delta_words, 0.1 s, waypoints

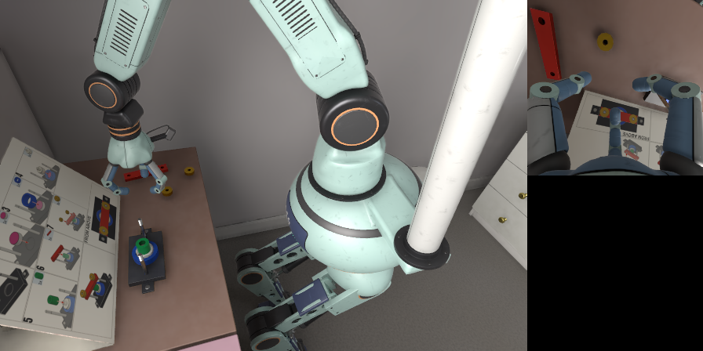R -257 536 538, 0 100 -1, 12 -1 -99, 61, tips 0 -46 146, 30 17 137, -30 17 136. Base. Camera 610, 4 67 74, 100 -5 0

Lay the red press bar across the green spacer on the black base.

R left 13 down 10 away 46 ccw 8 close 13t500515487i498499498m503499496 B499500500
